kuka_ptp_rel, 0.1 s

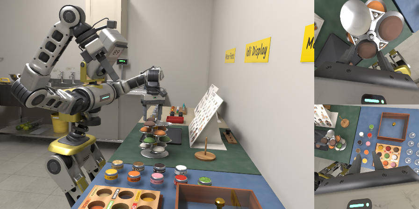R joints 155 75 -102 77 -68 110 -17, 369 -455 392, 50 29 -82, 50 -86 0, 32. L joints 114 8 -94 90 -66 90 29, 386 -38 168, 0 0 -100, -79 -61 0, 66. Torso joints 333. Base. Camera 688 -1154 441, -24 96 -17, 97 25 4

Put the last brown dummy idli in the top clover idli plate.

; hold
